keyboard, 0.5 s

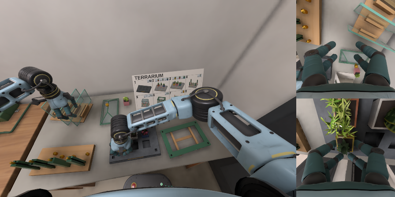R -131 580 139, -14 98 -12, 98 16 15, 34, tips 19 -25 131, 19 25 131, -19 13 128, -19 -13 128. L -393 467 296, 0 100 0, -32 0 95, 46, tips 19 31 132, 19 -31 131, -19 -30 131, -19 30 131. Base. Head -3 51. Camera 637, 0 77 63, 100 0 0

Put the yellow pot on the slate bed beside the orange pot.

R> d1 f2 x16 thumb 0 2 -1 index 0 -4 -2 middle 0 -3 -1 ring 0 3 -1 L> x1
